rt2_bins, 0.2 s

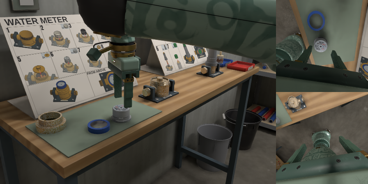R 398 -104 318, 0 0 -100, 0 -100 0, 110. L 547 266 60, 1 -1 -100, 95 -30 2, 64. Base. Camera 37 673 319, 69 -63 -35, -67 -74 2

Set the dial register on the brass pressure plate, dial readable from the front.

0 128 128 128 128 128 128 0 126 134 127 129 128 138 106 128 128 128
